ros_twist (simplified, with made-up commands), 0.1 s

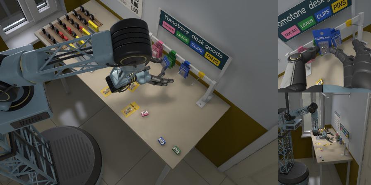R 745 31 1046, 96 17 -21, 6 -89 -45, 29, tips 0 -28 176, 30 95 176, 0 24 178, -30 99 175. Base. Camera 303 -620 2087, 23 45 -86, 92 -39 4

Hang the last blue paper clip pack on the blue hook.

twist: {linear: {x: 0.062, y: -0.170, z: -0.183}, angular: {x: -0.40, y: -0.30, z: 0.53}}
gripper: {position: 0.014}
thumb: {thumb_x: 0.000, thumb_y: 0.000, thumb_z: 0.000}
index: {index_x: 0.000, index_y: 0.000, index_z: 0.000}
middle: {middle_x: 0.000, middle_y: 0.000, middle_z: 0.000}
ring: {ring_x: 0.000, ring_y: 0.000, ring_z: 0.000}
cmd_vel: {linear: {x: 0.000, y: 0.000}, angular: {z: 0.00}}
